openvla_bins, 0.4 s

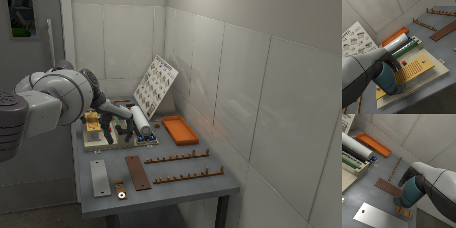R -192 91 1133, -4 92 39, 95 -8 29, 23, tips 21 28 153, 22 88 155, 9 54 93. L -363 25 1415, -6 92 38, -96 5 -28, 50, tips 21 -22 153, 34 -93 155, 9 -92 155. Base. Camera 1476, 5 -92 -39

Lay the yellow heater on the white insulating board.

128 128 128 128 128 128 50 128 128 128 128 128 128 128 128 128 127 144 135 128 128 127 76 128 128 128 128 128 128 128 128 128 128 128 128
